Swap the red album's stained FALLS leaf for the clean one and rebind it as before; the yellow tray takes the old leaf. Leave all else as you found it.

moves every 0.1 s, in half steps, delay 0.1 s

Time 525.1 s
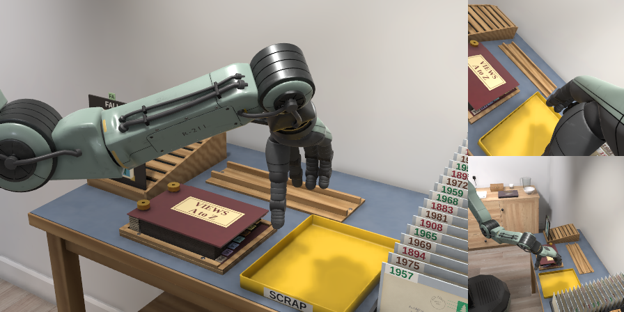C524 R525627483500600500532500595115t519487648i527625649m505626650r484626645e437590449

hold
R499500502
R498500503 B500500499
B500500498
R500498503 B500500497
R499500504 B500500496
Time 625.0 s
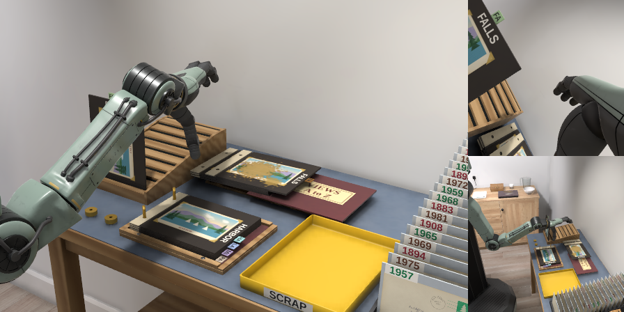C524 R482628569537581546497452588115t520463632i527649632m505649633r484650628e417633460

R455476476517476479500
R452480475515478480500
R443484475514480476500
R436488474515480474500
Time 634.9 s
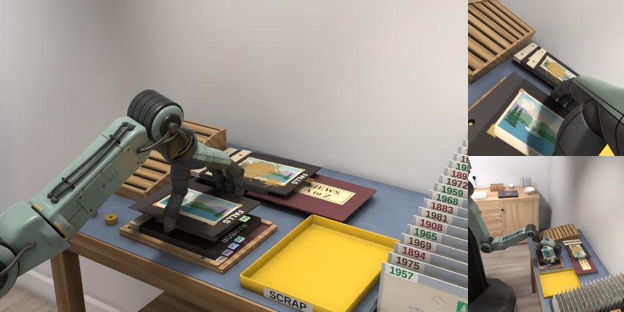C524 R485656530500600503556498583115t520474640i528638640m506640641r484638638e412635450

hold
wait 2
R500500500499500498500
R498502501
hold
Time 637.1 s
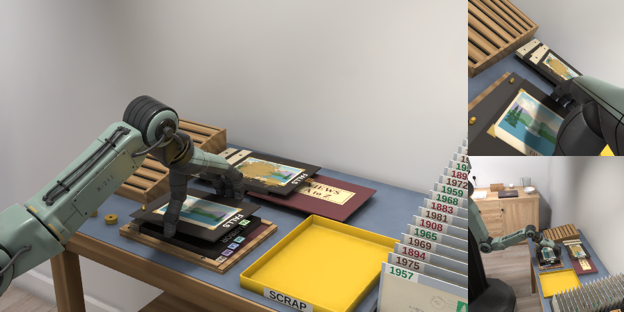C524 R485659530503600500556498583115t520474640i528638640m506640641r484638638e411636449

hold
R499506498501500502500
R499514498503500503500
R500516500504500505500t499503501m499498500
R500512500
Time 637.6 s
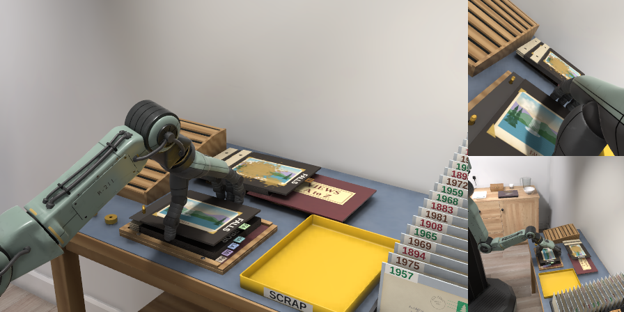C524 R485662530502600502556498583115t520474640i528638640m506640641r484638638e410636449

R502506499501500502500
hold
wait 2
Rt498502501i500496502m500499501r500497501
Rt499500500i500500501m500500501r500500501
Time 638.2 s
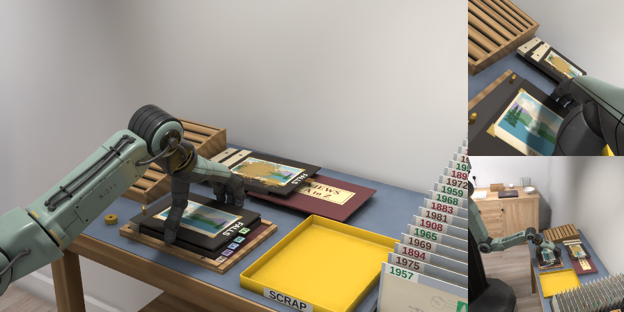C524 R485663530500600503556498583115t521474640i527638640m505639640r484638638e410636448

Ri500501499m500501499r500501500
Rt498499499r500501499
Rt500498498i500501498m500501498
Rt500498499m500501499r500501498
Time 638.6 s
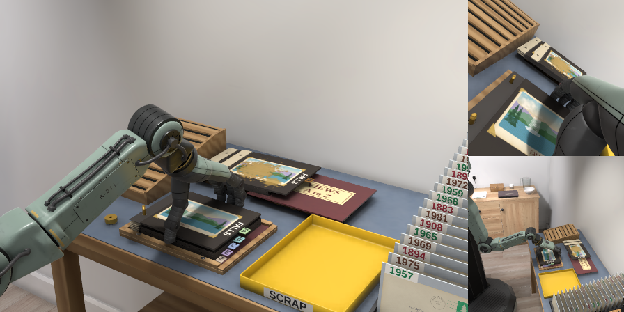C524 R485663530500600503556498583115t520472639i528640639m505641640r484640638e410636448

Rt501494497i500505496m500505496r500505496
Rt500494497m500505496r500508494
Rt499495497i500504497r500506495
Rm500502499
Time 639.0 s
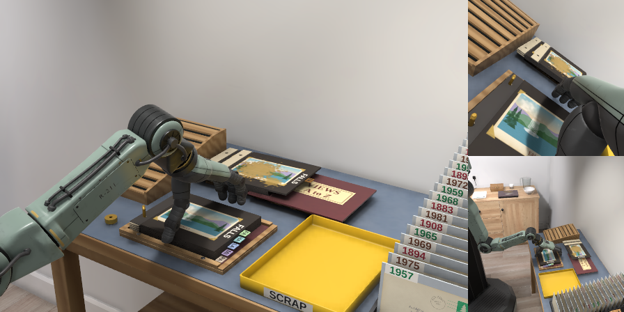C524 R485663530500600503556498583115t521466635i528645635m505645636r484646633e410636448

R500490500
R499474503
R501466513
R504468524498500496500
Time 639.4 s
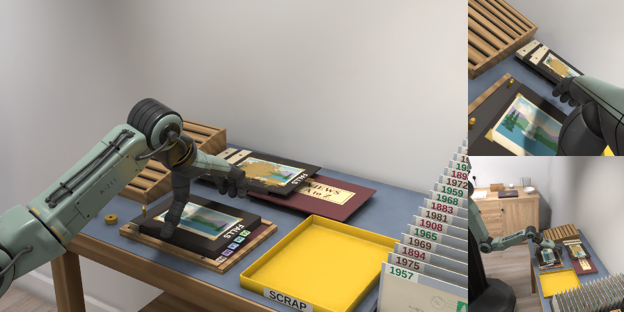C524 R485659530500600503556498583115t520465635i528646635m505647635r484648631e411636449

R509478544495502493500
R513488569491502489500
R517496587487502486500
R519498597488502483500
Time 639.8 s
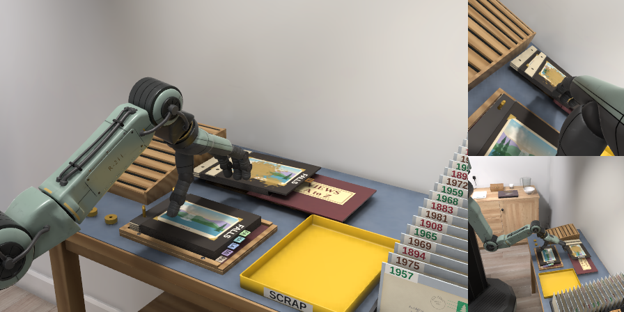C524 R487655542506600497556499583115t520465635i528646635m505647635r484648631e416633457

R519498601488502483500
R519498603487502482500
R519498601487502482500
R516502600488502479500
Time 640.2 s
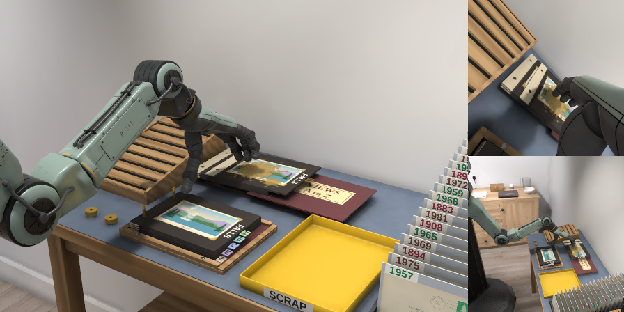C524 R492655564518597487558500581115t520465635i528646635m505647635r484648631e422626474

R517506597490500483500
R518510590496500491500
R519512581
R514512562
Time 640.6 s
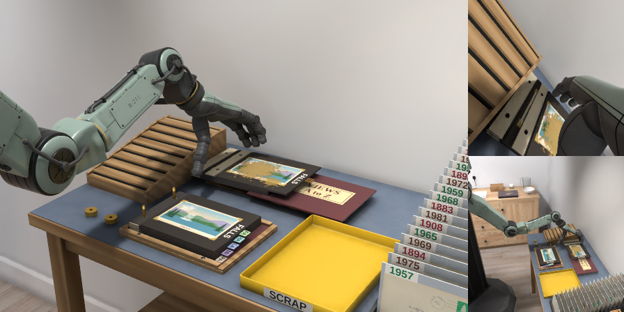C524 R497656584527594480559501581115t520465635i528646635m505647635r484648631e426615492

R511510539
R505506517
R502502504
hold
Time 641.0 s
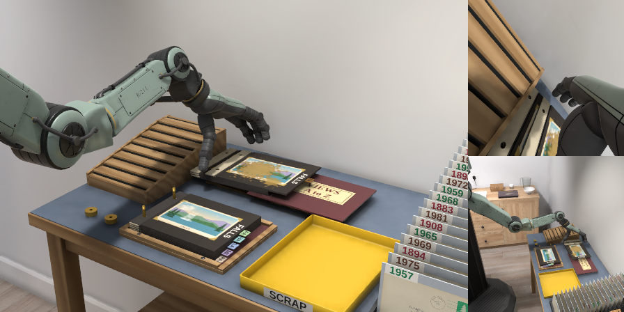C524 R498658592527594480559500581115t520465635i528646635m505647635r484648631e429607500

hold
R502510499i500501500r500499501
R500520500t500504502i500499500m500499500
R499524498500498500500t500501501i500499501m500499501
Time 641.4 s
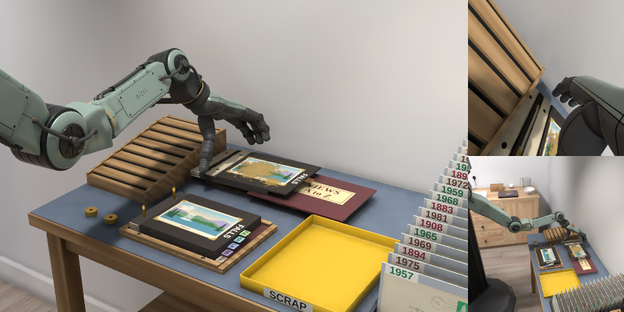C524 R498659592527594481559500581115t520465635i528646635m505647635r484647631e429608499

R499522498t500502501m500499500
R501512497t500504502i500498501m500499500
Rt500507504i500496502m500498501
R500500500t500498499i500501500m500501501
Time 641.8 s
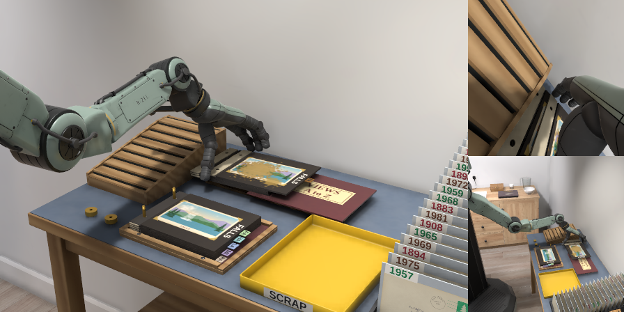C524 R498663591527594481558499581115t520469637i528644636m505645636r484647632e429608499

hold
Rt500496498i500501500m500500501r500498502
Rt500503501i500495503m500495503r500494504
Rt500508504i500492506m500492506r500491507
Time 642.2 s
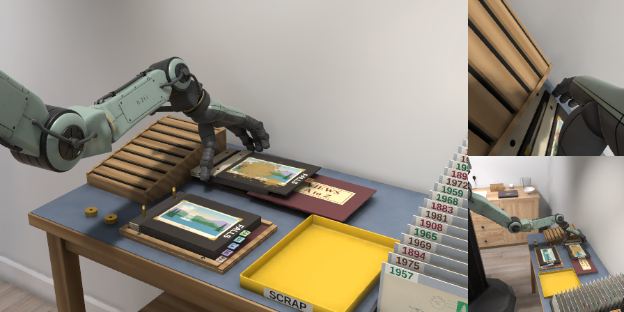C524 R498663591527594481558499581115t519467636i528645636m505645637r484646633e429608499

Rt500510505i500490507m500493505r500494504
Rt500504502i500501499r500495504
Rt500498499i500499500m500500499r500496503
Rt500501500i500497501m500499499
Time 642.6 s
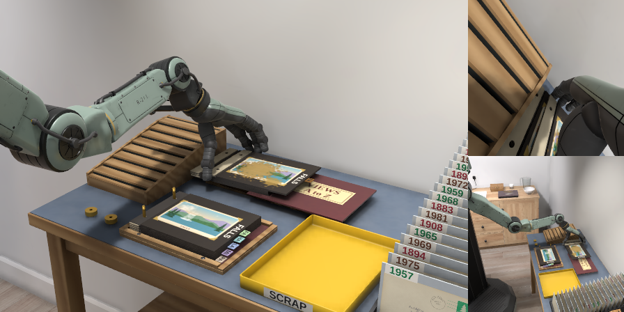C524 R498663592528594481558499581115t519472639i528641640m505639642r484637639e429608499

Rt500505502i499493503m500498500
Rt501507503
Rt501507503i500493504m500496503r500499500
Rm500495502r500498501
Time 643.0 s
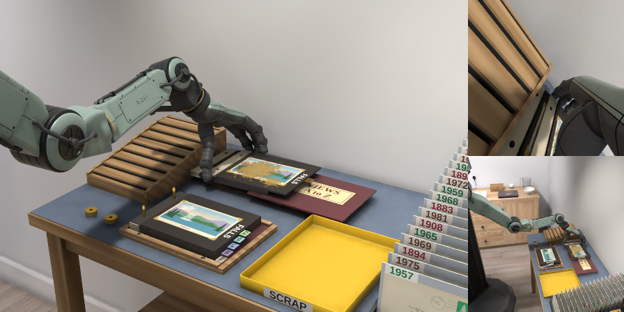C524 R498663592528594481558499581115t520474640i527639640m505640641r484635641e429608499

Rt500505502
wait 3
R500500500
R500498500
R500494500
R500490500
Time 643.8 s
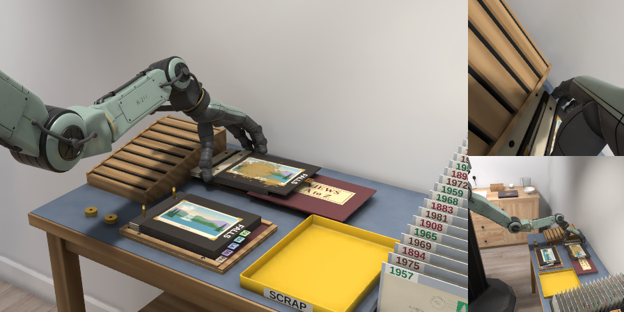C524 R498662592528594481558499582115t520475640i528640641m505639642r484633642e428608499

R500488500
R500488500
R500490500
R500492500
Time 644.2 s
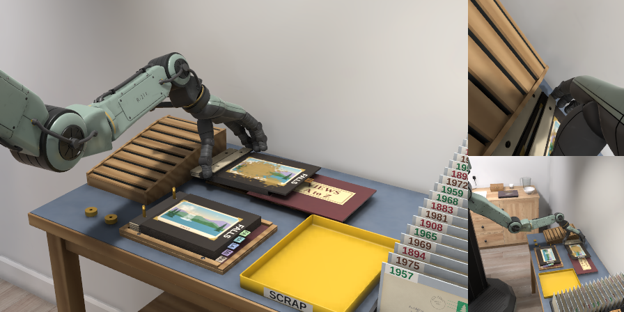C524 R498660591527594481558499581115t520475640i528640641m505635643r484633642e429608499

hold
hold
hold
R493488488
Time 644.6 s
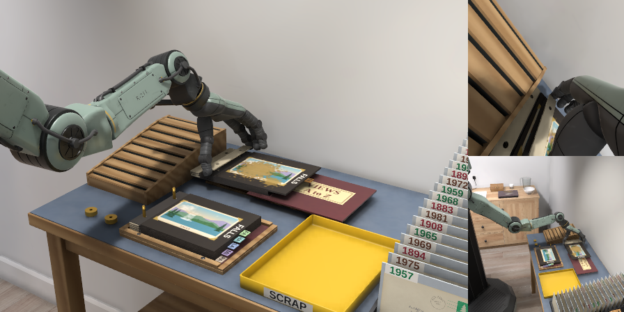C524 R498659592527594481558499581115t520475640i528640641m505635643r484633642e429608499

R483474472503500501500
R472466458503500503500i499491503
R465466446
R457476434501502502500
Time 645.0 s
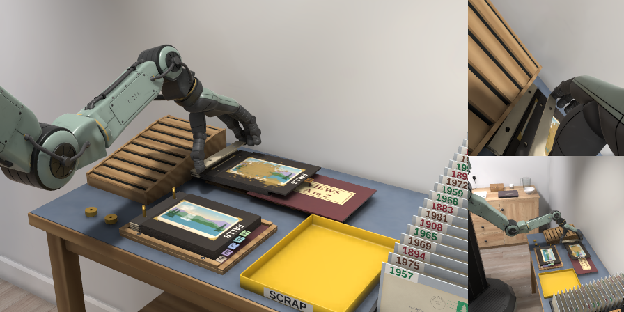C524 R494654585527595483558498581115t520475640i528640641m505635643r484633642e426613494

R452490425502502504500
R447498421t499503501
R446502417499500503500
R445502415500502504500
